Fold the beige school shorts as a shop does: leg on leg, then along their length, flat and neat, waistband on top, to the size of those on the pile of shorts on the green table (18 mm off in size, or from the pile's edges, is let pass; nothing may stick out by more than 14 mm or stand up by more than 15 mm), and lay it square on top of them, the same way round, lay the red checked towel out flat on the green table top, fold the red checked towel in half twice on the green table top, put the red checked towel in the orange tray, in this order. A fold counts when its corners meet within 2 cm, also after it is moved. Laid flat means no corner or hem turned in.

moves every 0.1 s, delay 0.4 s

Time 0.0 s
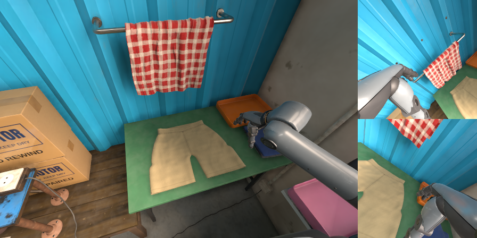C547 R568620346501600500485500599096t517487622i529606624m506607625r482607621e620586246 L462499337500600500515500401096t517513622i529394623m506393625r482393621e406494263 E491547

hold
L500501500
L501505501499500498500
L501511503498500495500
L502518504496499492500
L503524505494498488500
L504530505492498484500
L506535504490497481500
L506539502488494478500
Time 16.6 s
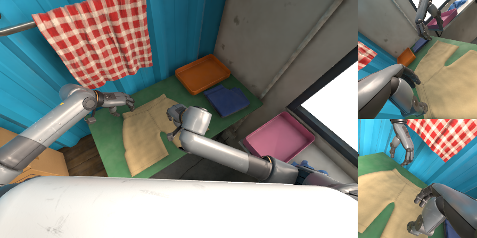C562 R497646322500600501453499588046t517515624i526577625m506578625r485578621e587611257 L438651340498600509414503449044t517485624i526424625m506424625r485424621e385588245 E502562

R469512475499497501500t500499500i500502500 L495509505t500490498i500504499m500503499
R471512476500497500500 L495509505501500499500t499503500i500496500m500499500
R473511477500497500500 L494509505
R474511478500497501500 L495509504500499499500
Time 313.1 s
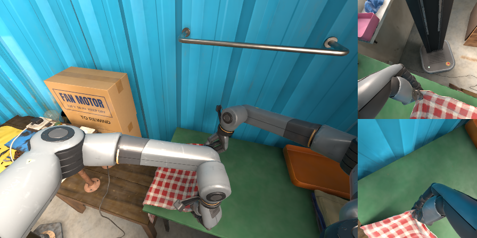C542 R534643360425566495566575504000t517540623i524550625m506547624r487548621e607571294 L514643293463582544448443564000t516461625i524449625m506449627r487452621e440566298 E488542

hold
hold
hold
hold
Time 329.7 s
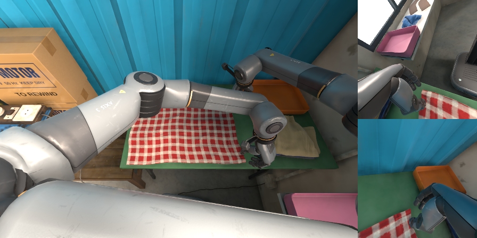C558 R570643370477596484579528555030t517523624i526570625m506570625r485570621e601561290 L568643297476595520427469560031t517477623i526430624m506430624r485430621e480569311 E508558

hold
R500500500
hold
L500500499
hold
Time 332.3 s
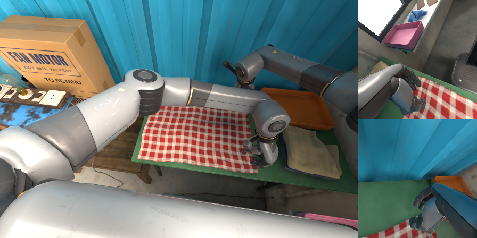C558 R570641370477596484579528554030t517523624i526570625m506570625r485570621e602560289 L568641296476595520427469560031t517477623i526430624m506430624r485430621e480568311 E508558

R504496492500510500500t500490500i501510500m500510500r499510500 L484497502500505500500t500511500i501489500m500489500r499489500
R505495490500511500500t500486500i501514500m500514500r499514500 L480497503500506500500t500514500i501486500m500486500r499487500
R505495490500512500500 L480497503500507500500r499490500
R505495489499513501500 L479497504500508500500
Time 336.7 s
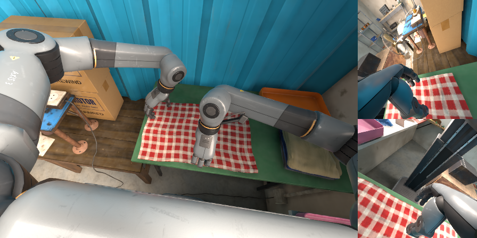C558 R525634300509596526470528409059t517509624i527584625m506585625r484585621e604578279 L479637351517598505594482528060t517492623i527415624m506415624r484415621e425549319 E508558

R471503497497511502500 L495505514501516504500
R472503498497511502500 L495506513501515504500
R472503500497511503500 L495506512501514505500
R473504501498510503500 L496507511501513505500
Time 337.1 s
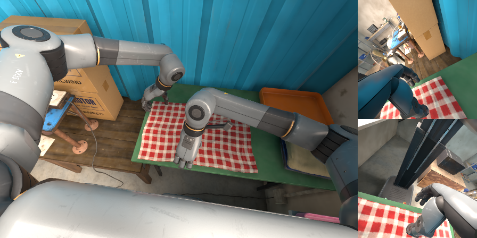C558 R512635297512597520452523416059t517509624i527584625m506585625r484585621e596584282 L475639359513599500599487503060t517492623i527415624m506415624r484415621e428549320 E508558

R474504501498510503500 L497507510502513504500
R476503502498509503500 L497507509502513504500
R477503503498509503500 L496506508502512505500
R477504503498509503500 L497506508502511504500
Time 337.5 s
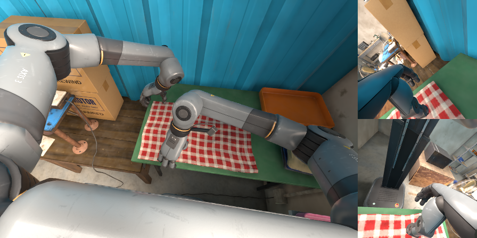C558 R499637297512598513438518424059t517509624i527584625m506585625r484585621e588588285 L473641365506600498598494480060t517492623i527415624m506415624r484415621e430548320 E508558

R478505503498508503500 L498506507502510504500
R479505504498508503500e486510497 L498506507502510504500
R480505503498507503500 L498505506502509503500
R480505503498507504500 L499503503
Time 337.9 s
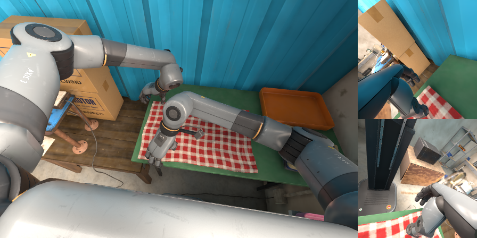C558 R488639298509599508427512433059t517509624i527584625m506585625r484585621e581592286 L471644369499600500592501462060t517492623i527415624m506415624r484415621e432548321 E508558

R480505503498507504500
R481505503498506503500 L500500500500500500500
R482506503498506503500
R483506503498506504500
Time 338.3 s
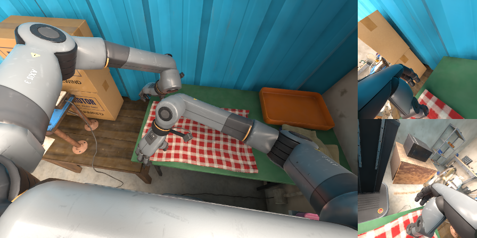C558 R479641299506600504419507442059t517509624i527584625m506585625r484585621e575595285 L470647372494600503586507450060t517492623i527415624m506415624r484415621e433548321 E508558

R484505503499505504500
R485504503499504503500
R486505503499504503500
R487504502499504503500
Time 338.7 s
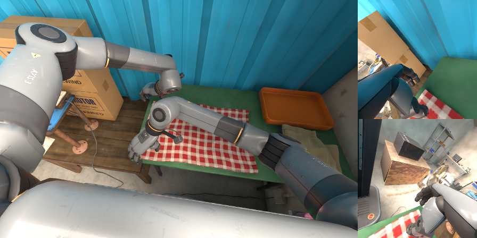C558 R470644301501600500413501450059t517509624i527584625m506585625r484585621e569598284 L470647372494600503586507450060t517492623i527415624m506415624r484415621e433549321 E508558

R489504502499504503500
R493502502
hold
hold
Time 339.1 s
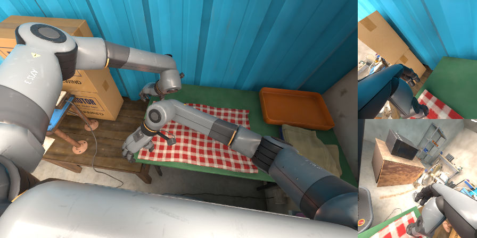C558 R464646302496600498410496456059t517509624i527584625m506585625r484585621e565600283 L470647372494600503586507450060t517492623i527415624m506415624r484415621e433549321 E508558

R500500499
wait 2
R500502500 L499502500
R500505501 L498505500
R500507502 L498507500
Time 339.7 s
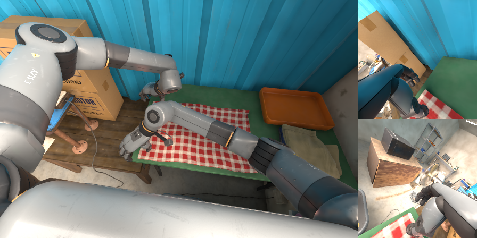C558 R461647302494600497409493459059t517509624i527584625m506585625r484585621e563601282 L470647372494600503586507450060t517492623i527415624m506415624r484415621e433549321 E508558

R500508502 L498508501
R500509502 L497509501
R500509502 L497509500
R501508502 L498508500
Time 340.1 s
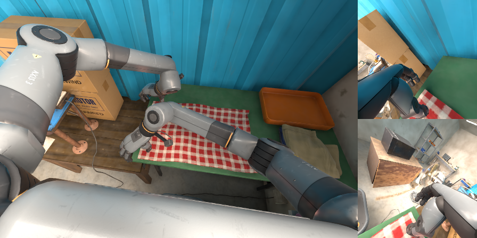C558 R461648303494600497409493458059t517509624i527584625m506585625r484585621e563601282 L469648372494600503586507450060t517492623i527415624m506415624r484415621e433549321 E508558

R501508501 L498508501
R500507501 L498507501
R500506501 L498506500
hold
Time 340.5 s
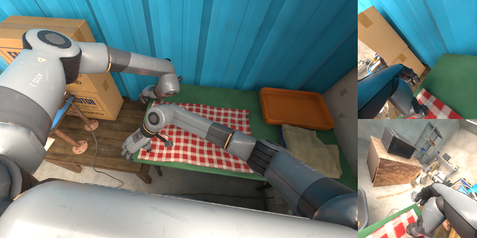C558 R461652304494600497409493458059t517509624i527584625m506585625r484585621e562602281 L468652372494600503586507450060t517492623i527415624m506415624r484415621e434551321 E508558

L499503500
hold
hold
R498503501 L497503500
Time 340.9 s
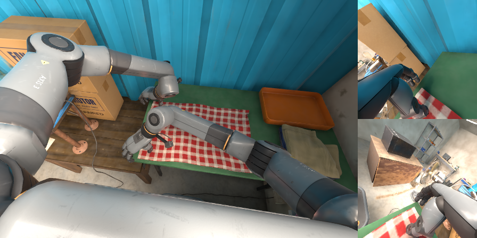C558 R461654304494600497409493459059t517508624i527584625m506585625r484585621e561602281 L467654373494600503586506450060t517492623i527415624m506415624r484415621e434553321 E508558

R496503501 L495503501
R494503501499499501500 L494503501t500499501
R493503502500498501500 L493503501t500497501
R493503502500498500500 L491503501499500499500
R492504501500499498500t499503500 L490504502498500497500
